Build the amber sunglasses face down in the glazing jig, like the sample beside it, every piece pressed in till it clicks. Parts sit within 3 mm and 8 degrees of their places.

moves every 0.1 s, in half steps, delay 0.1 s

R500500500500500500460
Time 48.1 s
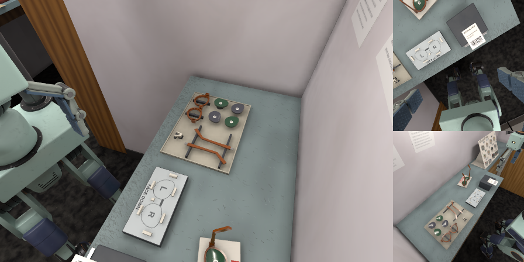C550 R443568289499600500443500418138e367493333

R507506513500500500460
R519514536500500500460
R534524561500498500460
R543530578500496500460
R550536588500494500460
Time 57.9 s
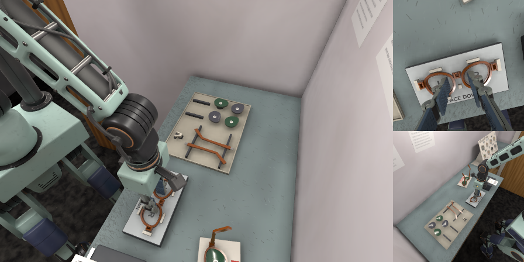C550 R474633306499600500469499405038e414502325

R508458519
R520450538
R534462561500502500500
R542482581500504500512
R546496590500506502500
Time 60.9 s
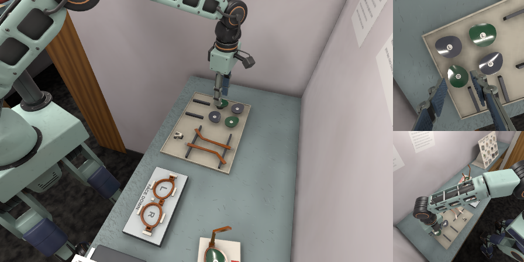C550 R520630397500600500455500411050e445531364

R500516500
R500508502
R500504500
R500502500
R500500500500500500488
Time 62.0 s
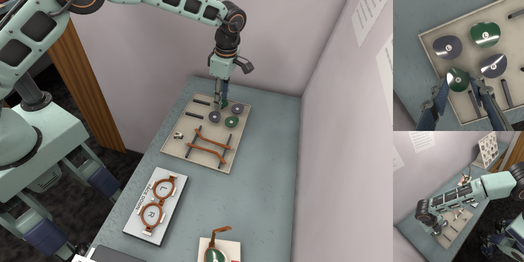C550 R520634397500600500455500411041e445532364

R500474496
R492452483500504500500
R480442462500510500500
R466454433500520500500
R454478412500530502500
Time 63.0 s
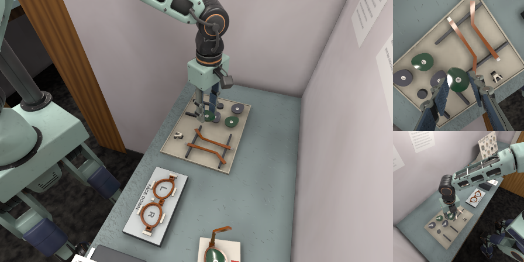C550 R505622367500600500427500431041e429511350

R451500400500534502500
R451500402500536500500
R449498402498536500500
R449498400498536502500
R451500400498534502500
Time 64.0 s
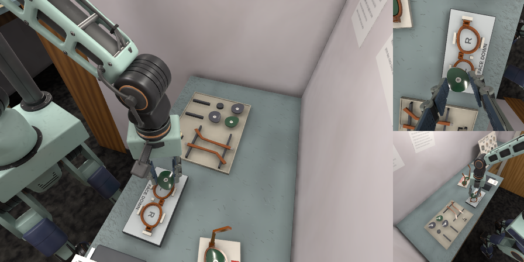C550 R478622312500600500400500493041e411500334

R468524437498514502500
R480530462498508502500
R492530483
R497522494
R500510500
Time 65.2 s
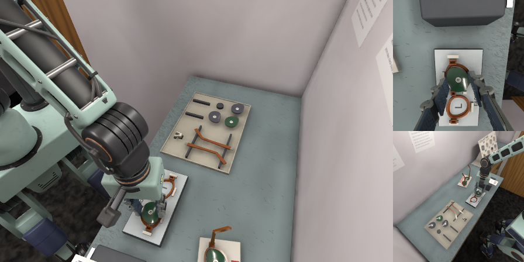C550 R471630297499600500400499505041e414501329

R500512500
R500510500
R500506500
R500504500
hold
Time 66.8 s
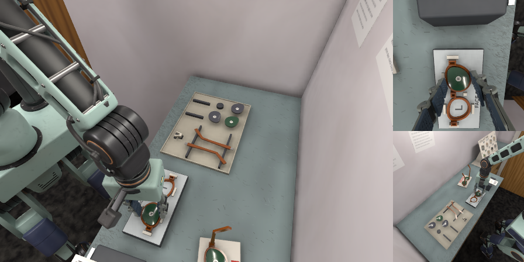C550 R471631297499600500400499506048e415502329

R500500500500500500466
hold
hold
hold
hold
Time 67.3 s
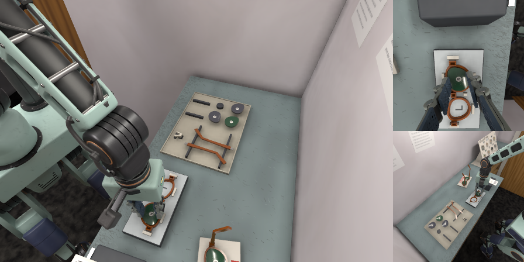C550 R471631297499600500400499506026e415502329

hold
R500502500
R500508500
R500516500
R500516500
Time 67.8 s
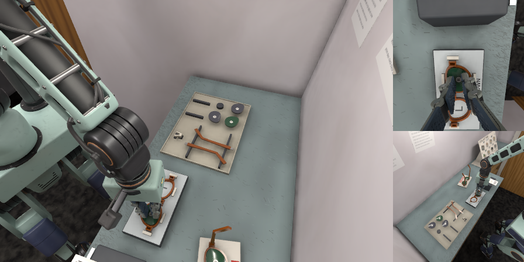C550 R471632297499600500400499506014e416502329

R500520500
R500524500
R498528500
R498528500
hold
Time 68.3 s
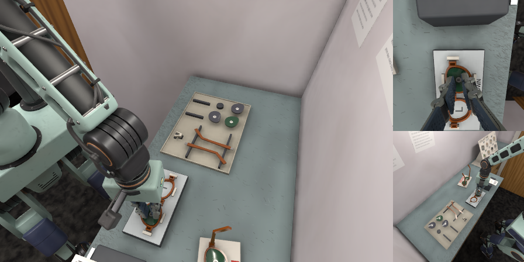C550 R471632297500600500400500506014e416502328

hold
R500508500
R502486502
R512460517500504500500
R526444538500510500500
R546458560500518500500
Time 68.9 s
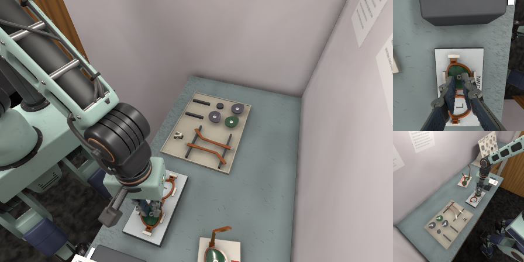C550 R472628298499600500400499507014e414501330

R559482577500526500537
R564496584500532500500
R564500586500534500500e536518543
R564500586500532500500
R564500588502532498500
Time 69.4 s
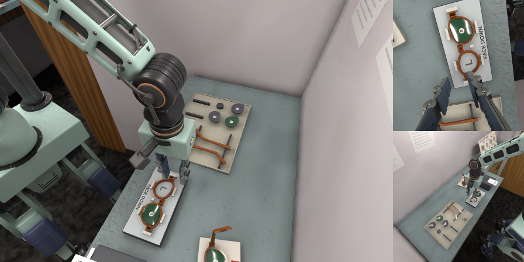C550 R487622319499600500405499532041e418503339

R566502586502534498500
R564500584500534498500
R564500586500532500500
R564500586502532498500
R564502582502532498500
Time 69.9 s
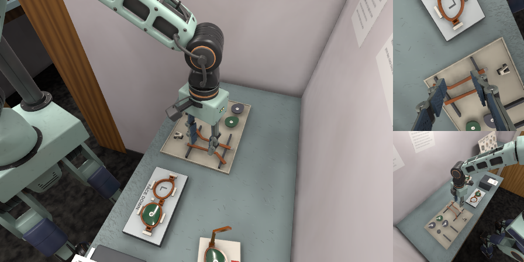C550 R506622345499600500421499562051e430513353

R564502584502532498500
R562502583500532500500
R559504579500530500500
R553510569502522498500
R543516554502514498500
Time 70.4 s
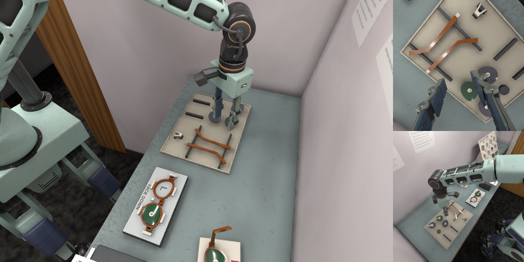C550 R521623366499600499441500581051e439524362

R527522534
R514528517500502498500
R505518506
hold
R500500498502500500500
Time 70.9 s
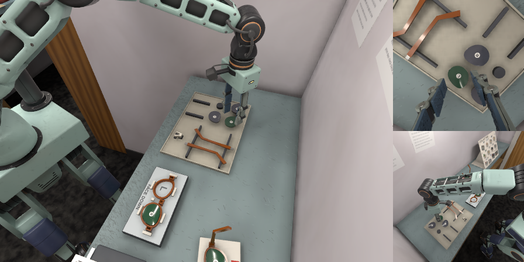C550 R528628374500600499447500584051e444532366

hold
hold
R498508500500502500500
R498518500
R500522500500502498500
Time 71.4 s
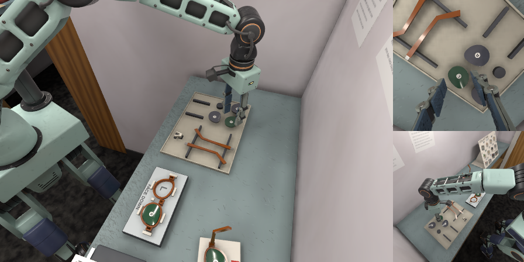C550 R528629374500600500447500585051e445532366

R500520500
R498516498
R500512500
R500506500
hold
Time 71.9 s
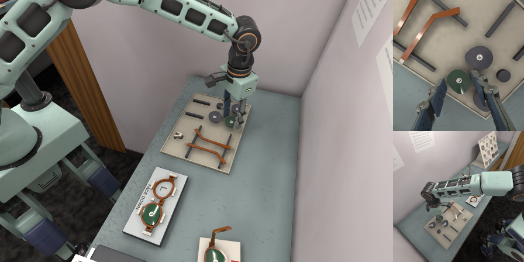C550 R528634374501600500448500585051e445533366

hold
hold
R500500500500500500488
hold
hold
hold
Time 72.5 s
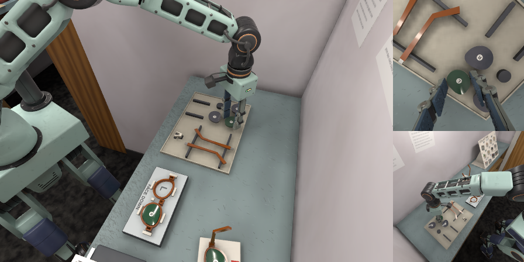C550 R527634374501600500448500585043e445533366

hold
hold
R500488500
R500474498
R489454487500498500500
R475444472
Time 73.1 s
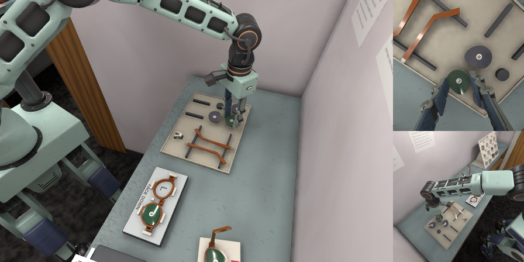C550 R527630374501600500448500585042e443530366

R457452450500496500500
R441474431500494502500
R433492422500492502500
R433498422500492502500
R433498424500494502500
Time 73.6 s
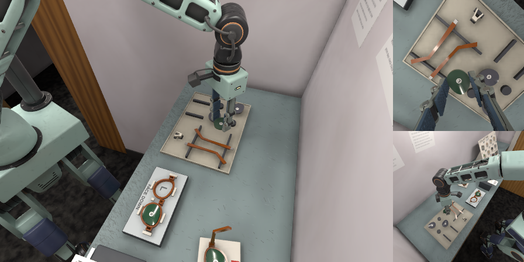C550 R515622359501600501444500583042e434517359

R433500422498494500500
R430500420498492500500
R433500422500492502500
R433500422500494502500
R433500422498494502500
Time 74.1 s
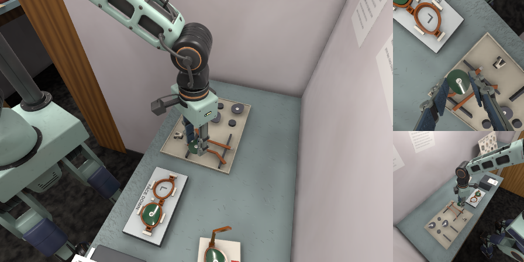C550 R496622338501600501438500578042e422506349

R435500424498494502500
R439506427500494502500
R448516439500494502500
R460524454
R478528474
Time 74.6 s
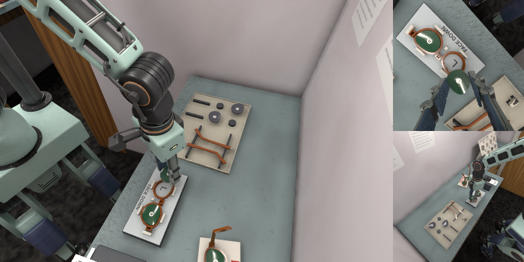C550 R479623317500600501434499575042e413501340

R491528489
R498520498
R500512500
R500504500
hold
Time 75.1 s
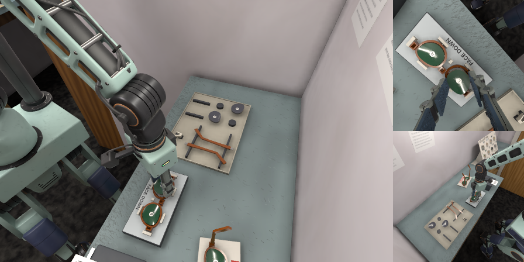C550 R476629314499600501433499574042e416502339

hold
R500504500500500498500
R500510498500502496500
R500510500
R500508500
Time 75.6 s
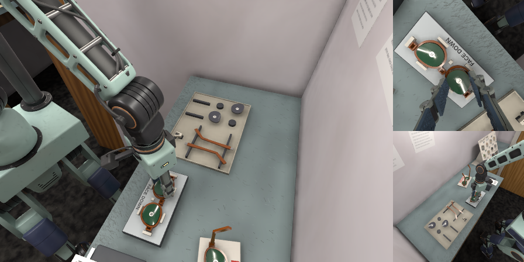C550 R476631314501600501434500575042e416502339

R500508500
hold
R500502500
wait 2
R500500500500500500507
hold
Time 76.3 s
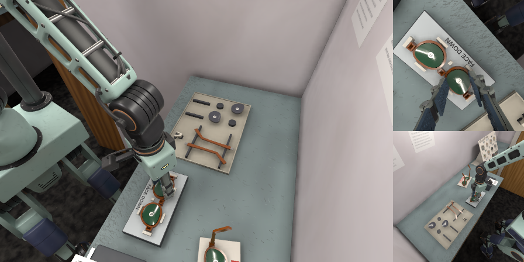C550 R476632314501600501434500575042e417502339

hold
hold
R500498500
R500492500
R500490502
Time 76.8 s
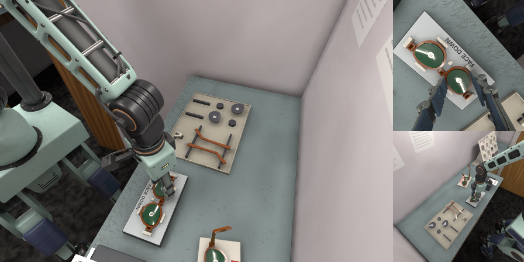C550 R476632314501600501434500575049e417502339

R502494502
R502500502
hold
hold
R500500500500500500465
hold
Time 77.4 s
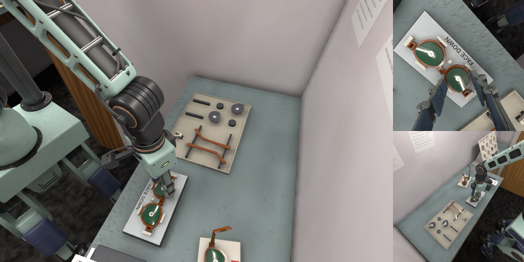C550 R477631314501600501434500575049e416502339

hold
hold
hold
hold
R500502500
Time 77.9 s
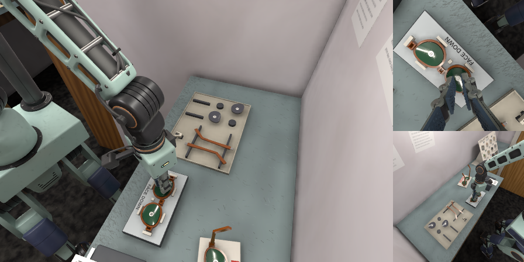C550 R477631314501600501434500575014e416502339

R500508500
R500514500
R500516500
R500518500
R500524500
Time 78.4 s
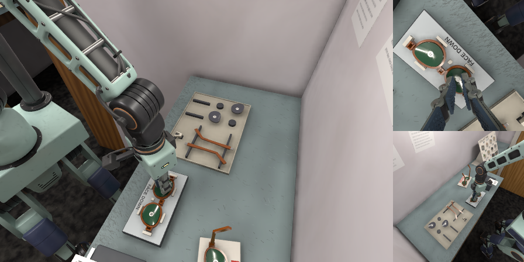C550 R477632314501600501434500575014e417502339

R500528500
hold
hold
R500506500
R500486504
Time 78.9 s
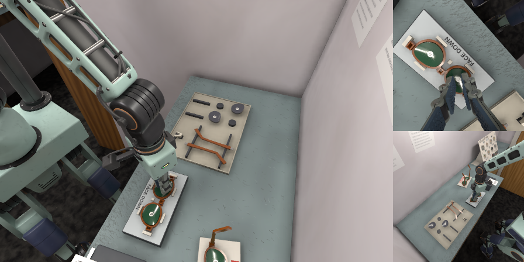C550 R477632314501600501434500575014e417502339

R504462520500494500500
R506444544500486498500
R511458571500478500500
R517480593500470500518
R520494603500468500500
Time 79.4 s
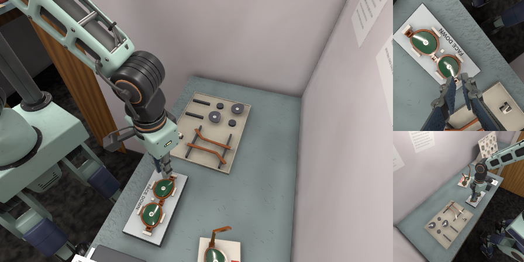C550 R478623323501600501427500568014e410499341

R518500605500468502500
R517504601500468502500
R517506595500470500500
R514510583500476500500
R510518565500482500500
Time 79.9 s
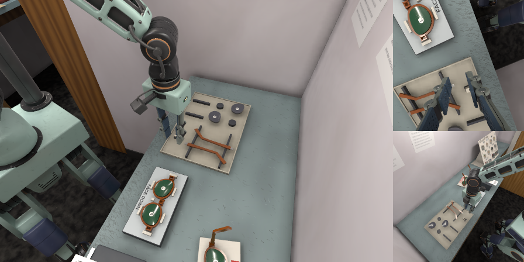C550 R483623351500600500410500544032e412501348

R508526539502490500500
R504528518502496500500
R500518504e507506511
hold
R500500500
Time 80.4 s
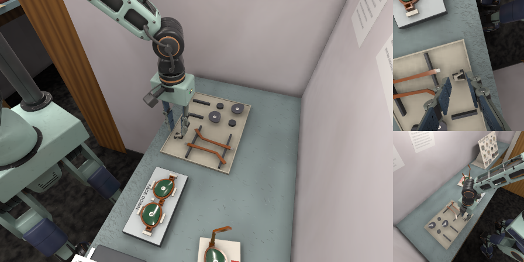C550 R484629360500600500406500535032e416504353

hold
hold
hold
R500510502
R501522506
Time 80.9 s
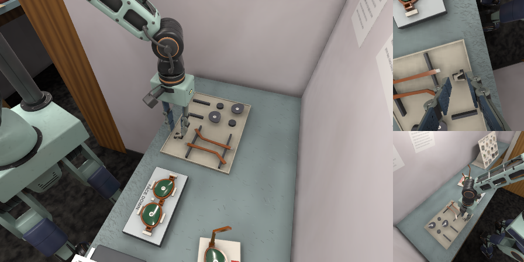C550 R484629360500600500406500535032e416504354

R500526504
R500522502
R500514500500500498500
R500510500
hold
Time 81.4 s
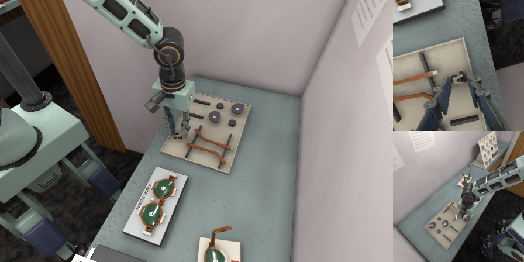C550 R484634361500600500406500535032e419506355

hold
R500500500500500500480
hold
hold
hold
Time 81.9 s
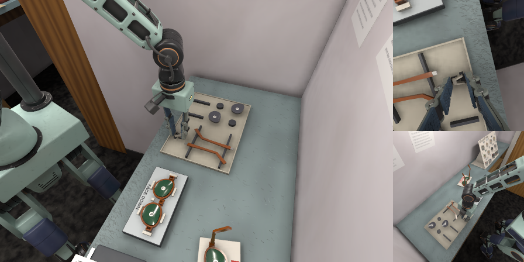C550 R484635361500600500406500535023e419506355

hold
hold
hold
hold
R500490500
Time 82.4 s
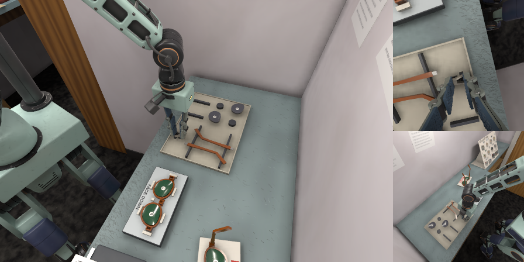C550 R484635361500600500406500535021e419506355

R500474498
R499452486500498500500
R495438468
R488450437
R482472409500498502500
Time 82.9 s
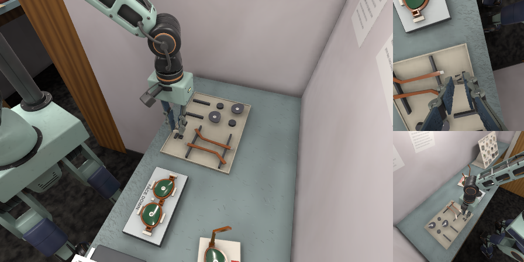C550 R483624356501600500406501535021e413502352

R483490399
R482498397
R481500399
R480502397498498500500
R483502399
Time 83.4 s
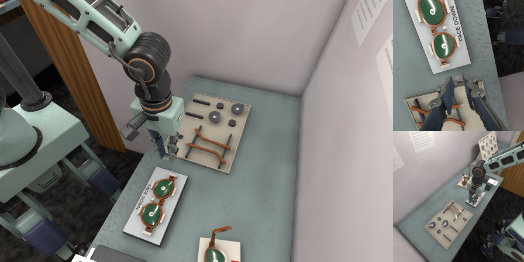C550 R479622329500600501406500533021e409499342

R483504403500498500500
R485510419
R488518437498498500500
R492524461
R496526480
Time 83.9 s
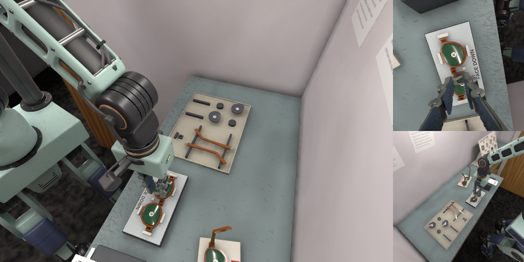C550 R475625306500600501405500532021e413500334

R499520494
R500510500
R500502500500500500500
hold
hold
hold
